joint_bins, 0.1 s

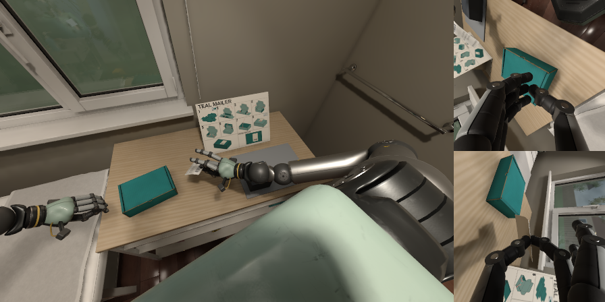R joints 10 68 -61 126 14 -8 47, 472 -130 209, 69 65 -31, 26 18 95, 0, tips 0 -6 144, 23 77 145, 0 6 146, -23 78 145. L joints 89 67 -114 99 -37 25 48, 520 265 185, 12 -63 -77, -17 75 -64, 0, tips 0 7 145, 23 -4 146, 0 -7 147, -23 -2 146. Torso joints 838. Base. Head -30 52. Camera 119 -37 778, 53 -31 -79, -50 -87 0

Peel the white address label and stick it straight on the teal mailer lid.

127 107 127 126 137 109 114 0 128 128 128 128 128 128 128 128 128 128 128 128 128 128 128 128 128 128 128 0 128 128 128 128 128 128 128 128 128 128 128 128 128 128 128 128 128 128
